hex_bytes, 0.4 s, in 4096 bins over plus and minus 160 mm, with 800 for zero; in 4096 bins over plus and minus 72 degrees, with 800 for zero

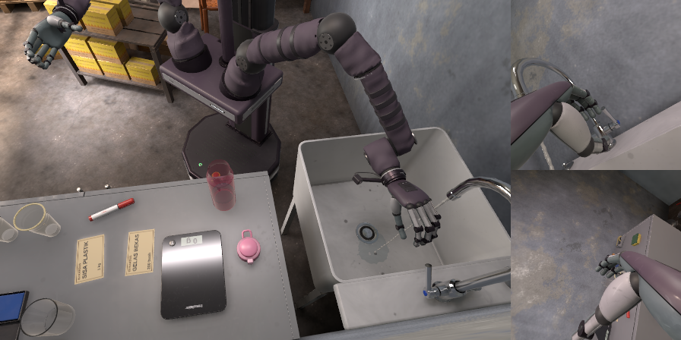R -510 479 672, 58 -15 -80, -78 19 -60, 114, tips 15 -24 137, 21 109 141, 4 109 141, -13 110 136, -28 111 118. L 419 736 239, 20 57 -80, -13 82 56, 43, tips 15 -13 140, 21 -71 141, 4 -72 140, -12 -72 136, -28 -75 121. Camera 842, 1 86 52, 100 -2 0

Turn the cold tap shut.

8008008018008008000008008008008008008008008008008008008008008008007ED7FD80F8008008009EA800800800800800800800800800800800800800800800
